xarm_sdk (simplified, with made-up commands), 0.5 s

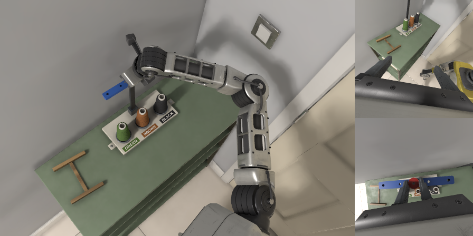R 492 -485 282, 38 -19 -90, -44 -90 0, 26. L 408 73 278, -5 -79 -62, -100 3 4, 110. Camera 270 7 1179, 4 -41 -91, -94 -31 10
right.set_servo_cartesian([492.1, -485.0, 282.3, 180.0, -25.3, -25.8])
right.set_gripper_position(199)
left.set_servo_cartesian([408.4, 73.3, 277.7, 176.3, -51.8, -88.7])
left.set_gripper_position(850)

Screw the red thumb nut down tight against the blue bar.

right.set_servo_cartesian([494.2, -484.5, 281.2, 180.0, -25.2, -89.6])
right.set_gripper_position(121)
left.set_servo_cartesian([408.8, 73.1, 277.7, 176.3, -51.8, -88.6])
